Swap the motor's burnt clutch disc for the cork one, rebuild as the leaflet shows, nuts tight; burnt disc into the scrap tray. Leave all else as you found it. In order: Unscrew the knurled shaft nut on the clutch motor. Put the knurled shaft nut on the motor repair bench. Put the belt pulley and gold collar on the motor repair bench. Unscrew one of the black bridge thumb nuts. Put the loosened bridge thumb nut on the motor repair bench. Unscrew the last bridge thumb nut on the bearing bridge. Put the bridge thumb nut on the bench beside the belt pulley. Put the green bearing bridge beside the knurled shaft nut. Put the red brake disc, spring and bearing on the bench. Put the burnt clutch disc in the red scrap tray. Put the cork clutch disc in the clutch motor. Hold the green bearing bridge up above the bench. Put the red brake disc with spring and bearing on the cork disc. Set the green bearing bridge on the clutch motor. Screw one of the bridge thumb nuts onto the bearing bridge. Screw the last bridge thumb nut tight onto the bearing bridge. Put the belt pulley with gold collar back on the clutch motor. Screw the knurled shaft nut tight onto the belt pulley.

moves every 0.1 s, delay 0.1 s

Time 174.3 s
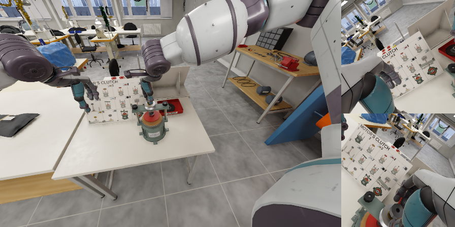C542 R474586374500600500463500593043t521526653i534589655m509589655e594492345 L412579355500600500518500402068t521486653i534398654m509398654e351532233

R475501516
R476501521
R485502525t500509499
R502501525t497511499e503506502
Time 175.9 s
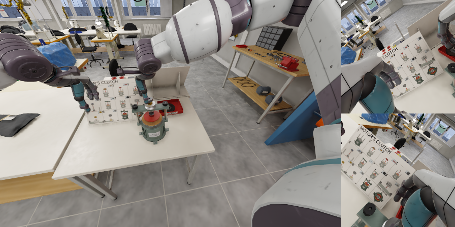C542 R466587382501600500463500593051t526518654i534590655m509590655e585492348 L412579355500600500518500402068t521486653i534398654m509398654e351532233

R515501520t498514498
R527502508
R529500495t495502499
R523500483t494497501
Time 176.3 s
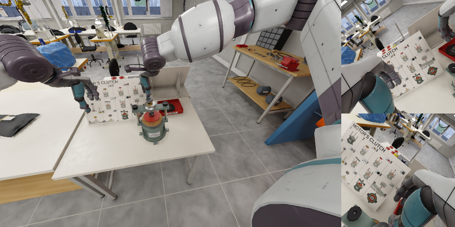C542 R474587386500600500463500593031t525538651i534590655m509590655e592494346 L412580355500600500518500402068t521486653i534398654m509398654e351532233

R513501477t495491502
R498502478t497488502
R484502483t500488502
R474501492t504491502
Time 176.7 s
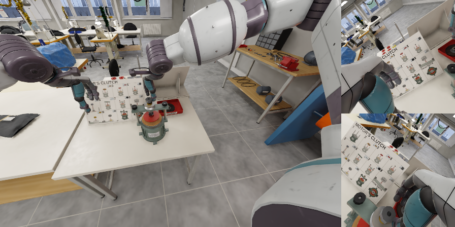C542 R474587378500600500463500593043t514526653i534590655m509590655e593493345 L412580355500600500518500402068t521486653i534398654m509398654e350532233

R471501502t508496501
R477501513t511505501e478502507
R486501522t508512500
R502501524t503515499
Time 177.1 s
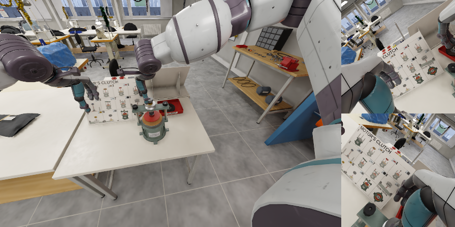C542 R466587382501600500463500593052t526517654i534590655m509590655e585492348 L412579355500600500518500402068t521486653i534398654m509398654e351532233

R516500519t499513498
R526500507t496509498
R529500495t493503499
R524501484t492496501
